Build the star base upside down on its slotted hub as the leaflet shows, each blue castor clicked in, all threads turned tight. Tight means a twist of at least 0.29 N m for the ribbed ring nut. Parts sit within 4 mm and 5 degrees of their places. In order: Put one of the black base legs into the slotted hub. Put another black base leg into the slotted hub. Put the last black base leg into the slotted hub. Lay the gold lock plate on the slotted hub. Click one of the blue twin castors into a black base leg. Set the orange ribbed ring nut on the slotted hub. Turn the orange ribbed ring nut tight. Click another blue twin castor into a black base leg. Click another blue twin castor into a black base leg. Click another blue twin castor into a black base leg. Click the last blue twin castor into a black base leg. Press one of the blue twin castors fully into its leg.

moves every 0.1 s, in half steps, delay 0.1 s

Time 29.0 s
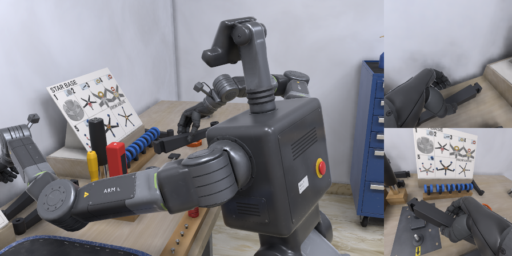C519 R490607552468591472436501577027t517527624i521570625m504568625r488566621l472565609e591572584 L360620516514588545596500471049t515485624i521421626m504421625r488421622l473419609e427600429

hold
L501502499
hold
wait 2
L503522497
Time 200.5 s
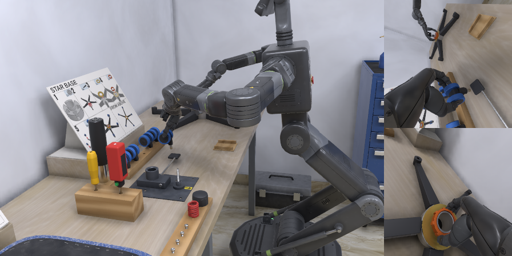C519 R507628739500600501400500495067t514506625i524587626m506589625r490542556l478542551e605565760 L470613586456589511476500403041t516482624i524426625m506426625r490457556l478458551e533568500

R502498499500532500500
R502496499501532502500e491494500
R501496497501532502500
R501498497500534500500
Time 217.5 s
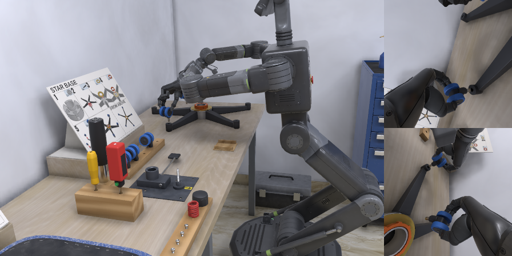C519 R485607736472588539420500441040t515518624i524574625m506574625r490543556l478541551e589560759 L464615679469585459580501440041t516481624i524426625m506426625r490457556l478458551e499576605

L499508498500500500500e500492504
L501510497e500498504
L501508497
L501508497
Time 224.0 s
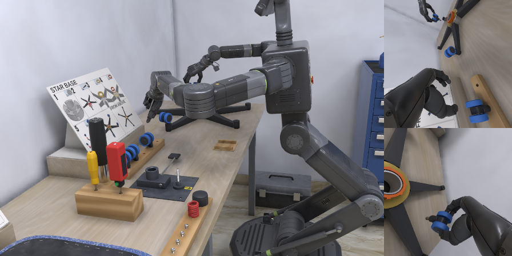C519 R496606773484586548405500468041t515518624i523574625m505574625r490543556l478541551e604561760 L450609622454589505490500401055t515488624i524418625m506418625r490460566l479461560e504569527

L493510452499526498500
L496520462499520498500
L497526477499510498500
L499524489
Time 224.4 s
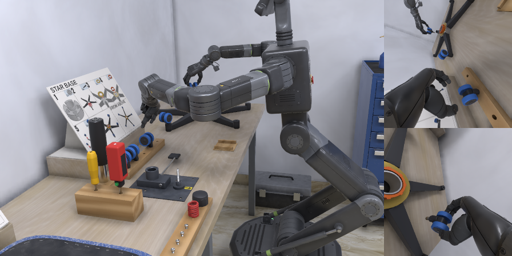C519 R496606773484586548405500468041t515518624i523574625m505574625r490543556l478541551e603560760 L448612611457589513472500404055t515488624i524418625m506418625r490460566l479461560e507570523

L501514497500502500500
hold
hold
hold
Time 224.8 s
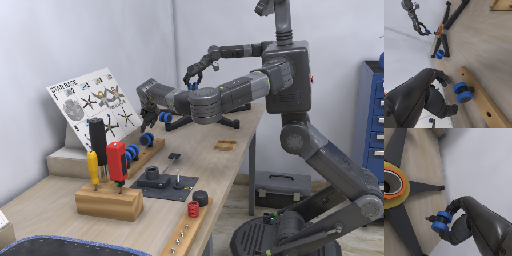C519 R496606773484586548405500468041t515518624i523574625m505574625r490543556l478541551e603560760 L447616610457589514470500405055t515488624i524418625m506418625r490460566l479461560e507571523

hold
L502498499
Rt502538487i499481495
L503498501
R502496499
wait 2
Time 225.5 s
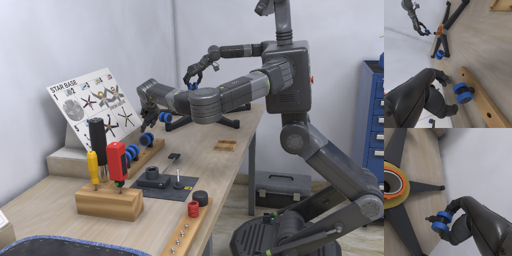C519 R496606773484586548405500468041t515518624i524574625m506574625r490543556l478541551e603560760 L447616610457589514470500405055t515488624i524418625m506418625r490460566l479461560e507571523

L503516501
R502498499 L505532502
L505540502
L503532501
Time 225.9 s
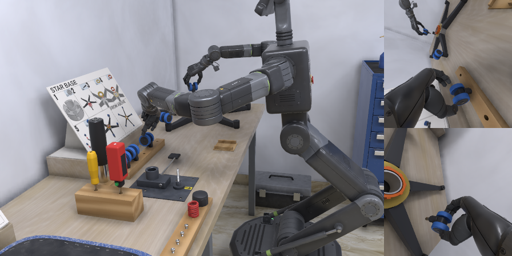C519 R496606774484586548405500468041t515518624i524574625m506574625r490543556l478541551e603560760 L448620611457589514470500405055t515488624i524418625m506418625r490460566l479461560e507573523

L502526499
L502516499
L502508499
hold
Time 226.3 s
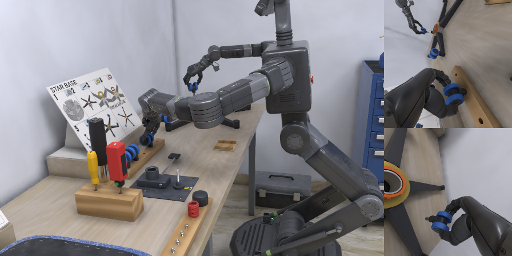C519 R496606774484586548405500468041t515518624i524574625m506574625r490543556l478541551e603561760 L448625611457589514470500405055t515488624i524418625m506418625r490460566l479461560e508575523

hold
Lt500497500i499503500m500503500
Lt500495500i499505500m500505500
Rt504538487 Lt500495500i500505500m500505500
Lt500496500i500505500m500505500
Lt500496500i500505500m500505500
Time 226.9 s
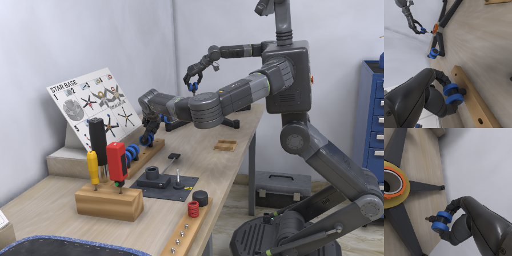C519 R496606774484586548405500468041t515518624i524574625m506574625r490543556l478541551e604561760 L448625611457589514470500405047t515485624i524422625m506422625r490460566l479461560e508575523

Lt500501500i500505500m500505500
Lt500494499i500502500m500503499
Lt501478495i499508498m500508497r500499498l500500498
Lt503463490i498514497m499514495r500500497
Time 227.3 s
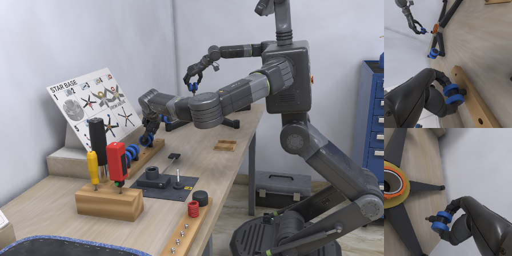C519 R496606774484586548405500468041t515518624i524574625m506574625r490543556l478541551e604561760 L448625611457589514470500405044t515485624i524426625m506426625r490460566l479461560e508575523

Lt503462488i498518496m499517494l501500497
Lt503462487i498520495m499519493r500500497l501499497
Lr500500497
Lr500500497l500500498
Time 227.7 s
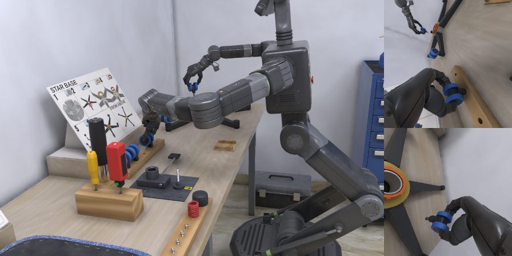C519 R496606774484586548405500468041t515518624i524574625m506574625r490543556l478541551e603561760 L448626611457589514470500405041t515481624i523426625m506425625r490460562l479461556e508575523

Lr500500497l500500498
hold
R501496502500502500500 L502494499r500499497l500499498
R506494520500506500500 L502480499
R511494539500510500500t505538487 L502464499500500500500
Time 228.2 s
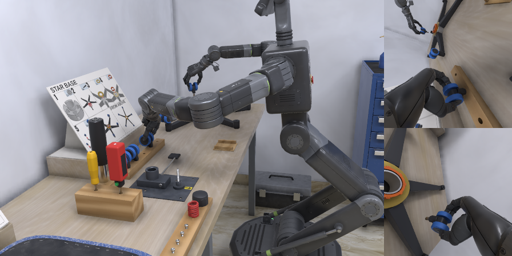C519 R496606774484587548405500469041t515518624i524574625m506574625r490543556l478541551e603561760 L448625611457589514469500405041t515481624i523426625m506425625r491460558l479460553e508575523

R518494561503514501500 L502452499r499499499l500499498e496476497
R521492570503518501500 L503450496
R523490583503520501500e503492501 L503452496
R524490589503522501500 L502460499r500499499
